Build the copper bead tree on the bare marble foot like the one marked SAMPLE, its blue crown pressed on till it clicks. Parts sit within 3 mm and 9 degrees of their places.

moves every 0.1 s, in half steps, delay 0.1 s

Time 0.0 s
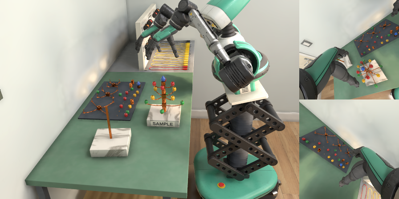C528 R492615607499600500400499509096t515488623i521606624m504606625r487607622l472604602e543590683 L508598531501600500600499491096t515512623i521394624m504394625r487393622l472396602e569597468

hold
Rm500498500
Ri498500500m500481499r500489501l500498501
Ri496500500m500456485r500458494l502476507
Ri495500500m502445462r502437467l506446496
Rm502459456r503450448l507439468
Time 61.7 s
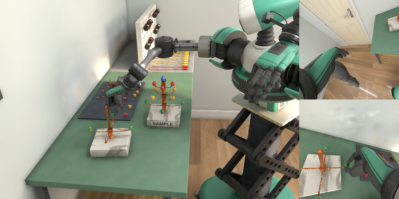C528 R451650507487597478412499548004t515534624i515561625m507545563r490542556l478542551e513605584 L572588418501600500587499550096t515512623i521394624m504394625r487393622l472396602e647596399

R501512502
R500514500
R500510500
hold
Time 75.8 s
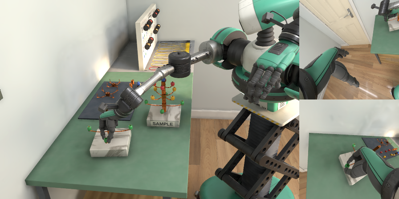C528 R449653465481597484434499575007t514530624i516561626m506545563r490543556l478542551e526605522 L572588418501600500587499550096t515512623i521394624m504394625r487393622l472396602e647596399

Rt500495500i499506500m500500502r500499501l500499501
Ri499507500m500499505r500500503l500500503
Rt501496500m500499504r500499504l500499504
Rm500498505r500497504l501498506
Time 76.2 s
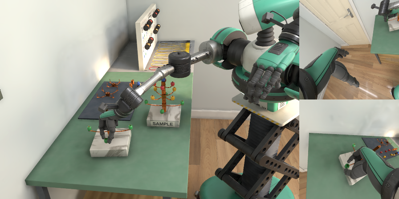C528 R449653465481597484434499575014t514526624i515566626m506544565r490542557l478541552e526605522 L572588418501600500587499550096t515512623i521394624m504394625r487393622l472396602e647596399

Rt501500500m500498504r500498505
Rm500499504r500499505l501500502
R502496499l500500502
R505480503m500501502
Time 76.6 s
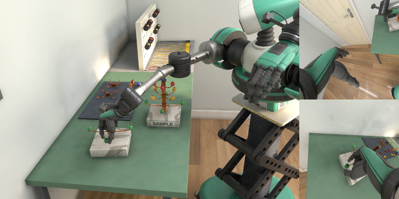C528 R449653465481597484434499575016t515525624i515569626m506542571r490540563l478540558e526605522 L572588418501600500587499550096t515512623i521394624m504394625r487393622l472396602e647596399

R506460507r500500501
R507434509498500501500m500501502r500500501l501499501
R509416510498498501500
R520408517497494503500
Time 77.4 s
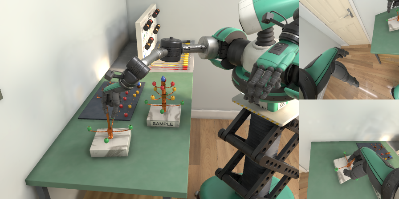C528 R456628472479596481431500573016t515525624i515569626m507543574r490540566l479539560e516593540 L572588418501600500587499550096t515512623i521394624m504394625r487393622l472396602e647596399

R547508593499494502500e479502624
R532516603498496501500e491496621
R519520609498496499500
R511522609498494499500
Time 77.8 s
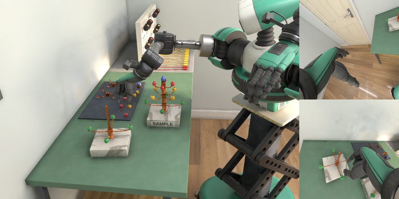C528 R466628491477595478428499570016t515525624i515569626m507543574r490540566l479539560e511593566 L572588418501600500587499550096t515512623i521394624m504394625r487393622l472396602e647596399

R504524609498494501500
R502522608498494501500
R502522608498496501500
R502522608499496502500
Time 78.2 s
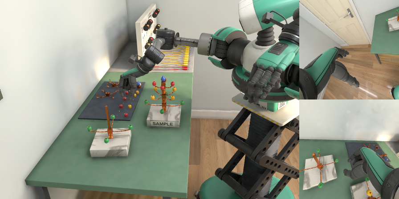C528 R467632511477594475426500567016t515525624i515569626m507543574r490540566l479539560e515597592 L572588418501600500587499550096t515512623i521394624m504394625r487393622l472396602e647596399

R502522608497494503500
R502522608496494501500
R504520607498496501500
R504520607499496502500
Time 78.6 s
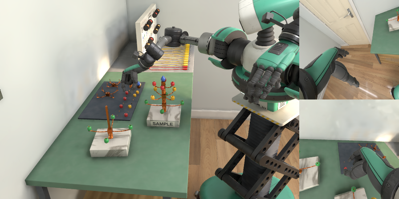C528 R467638537477593471423500563016t515525624i515569626m507543574r490540566l479539560e528601614 L572588418501600500587499550096t515512623i521394624m504394625r487393622l472396602e647596399

R502522608497494503500
R502520608497494503500
R504520607499496502500
R502520608499496502500
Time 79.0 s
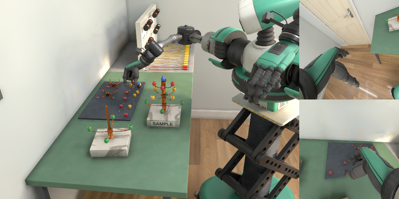C528 R467643561477592469420500560016t515525624i515569626m507543574r490540566l479539560e548604631 L572588418501600500587499550096t515512623i521394624m504394625r487393622l472396602e647596399

R502522608497494503500e592510532
R502520608497494503500e588512525
R502520608497496503500e582508518
R504520607497496503500e572502511
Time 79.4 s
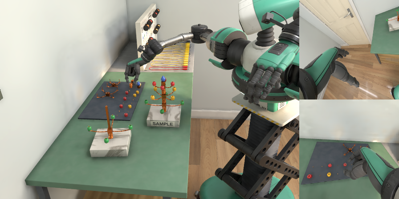C528 R467647584476591466418499557016t515525624i515569626m507543574r490540566l479539560e568606638 L572588418501600500587499550096t515512623i521394624m504394625r487393622l472396602e647597399

R504522607497496503500e560502506
R501520606497494503500e549502503
R501520606e538500502
R502522608499496502500e529502500
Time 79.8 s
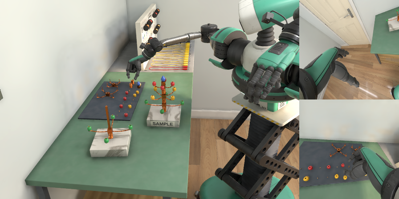C528 R468652607476590463416499553016t515525624i515569626m507543574r490540566l479539560e581606640 L572588418501600500587499550096t515512623i521394624m504394625r487393622l472396602e647596399

R504522607497494503500e523504500
R503520599497494503500e510510499
R501518589499496502500e504516499
R500520565
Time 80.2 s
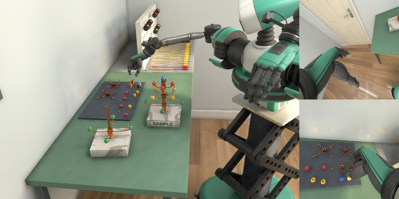C528 R468657630476588460414499550016t515525624i515569626m507543574r490540566l479539560e586607640 L572588418501600500587499550096t515512623i521394624m504394625r487393622l472396602e647596399

R497520534500498500500
R498514513
R499506504
hold
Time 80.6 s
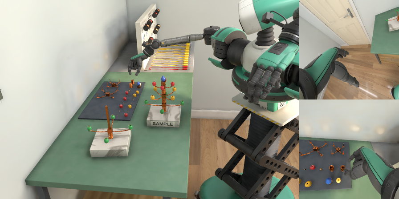C528 R468661639476588459413499549016t515525624i515569626m507543574r490540566l479539560e585610640 L572588418501600500587499550096t515512623i521394624m504394625r487393622l472396602e647596399

hold
hold
R498512494
R495524489502500499500
R492532486
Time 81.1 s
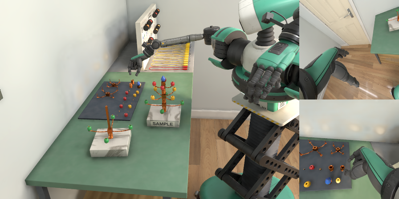C528 R468661639476588459413499549016t515525624i515569626m507543574r490540566l479539560e584610640 L572588418501600500587499550096t515512623i521394624m504394625r487393622l472396602e647596399

R491536484
R494530485
R495520489
R498510494
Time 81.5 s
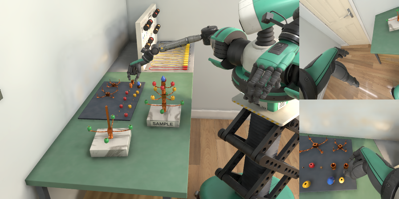C528 R466669636476588460413499549016t515525624i515569626m507543574r490540566l479539560e582609640 L572588418501600500587499550096t515512623i521394624m504394625r487393622l472396602e647596399

hold
hold
hold
R500500500t500505500i501493500
R500502500
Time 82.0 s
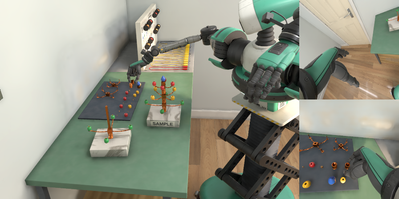C528 R466670635476588460413499549016t515525624i515569626m507543574r490540566l479539560e581609640 L572588418501600500587499550096t515512623i521394624m504394625r487393622l472396602e647596399

Rt500505500i501493500
Rt500504500i501493500
Rt500504500i501494500
Rt500501500i500497499
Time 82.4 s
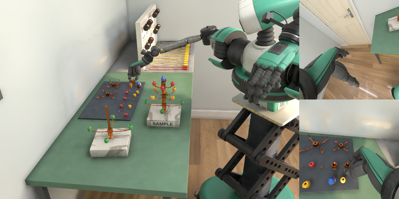C528 R466670635476588460413499549007t515530625i516561626m507543574r490540566l479539560e581609640 L572588418501600500587499550096t515512623i521394624m504394625r487393622l472396602e647596399

Rt500507498i500493497m500500499r500500499l500500499
R500496500t501512496i501488495m500500497r500500497l501500497
R500480500t501515495i502486495e508504500
R499458496m500500497r500500497l501500497e506500500
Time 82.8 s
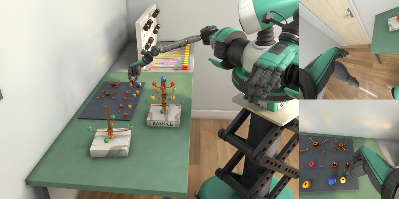C528 R466670635476589460413499549005t515531624i516559625m507543572r490540564l479539558e581609640 L572588418501600500587499550096t515512623i521394624m504394625r487393622l472396602e647596399

R497442476500496500500t501515495i502486495m500500497r500500497l501500497e504492501
R494438450500492500500m500500497e498490501
R491446426500492500500m500500497r500500497l500500498e492490500
R488458406500490500500t502514496m500500497r500501497l500500498e485492500
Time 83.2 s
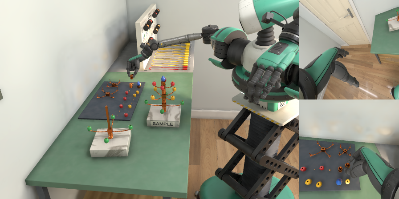C528 R465658628477588459411499546005t515532624i516559625m507544569r490540561l479539555e582608640 L572588418501600500587499550096t515512623i521394624m504394625r487393622l472396602e647596399

R485464398500488500500e475494499
R487468396500488500500m500500497r500501498l500501498e468492499
R487470396500488500500e462498496
R487470396500488500500
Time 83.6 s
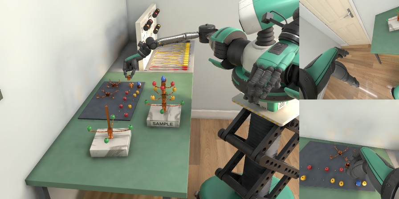C528 R462650605481589458408498539005t515532624i516559625m507544565r490541558l479540553e577606640 L572588418501600500587499550096t515512623i521394624m504394625r487393622l472396602e647596399

R487470396500488500500m500501498r500501499l500501499
R487470396498490501500
R487470398498490501500
R489470397499488498500r499501499l500501499
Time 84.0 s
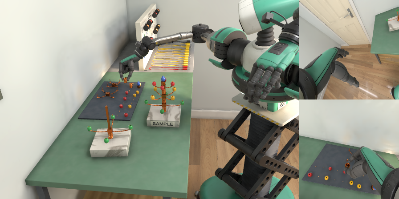C528 R460644583484588456405498531005t515532624i516559625m507545563r490541557l478541552e567605638 L572588418501600500587499550096t515512623i521394624m504394625r487393622l472396602e647596399

R487470396500488500500
R487470396500488500500
R487468396500490500500
R487468398500490500500
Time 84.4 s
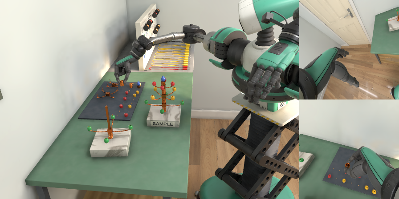C528 R457637560489589455403499522005t515532624i516559625m507545563r490542556l478542551e553604633 L572588418501600500587499550096t515512623i521394624m504394625r487393622l472396602e647596399

R487470398498488501500
R487470396498488501500
R487470396500490500500e430488445
R487468396500490500500e435482440
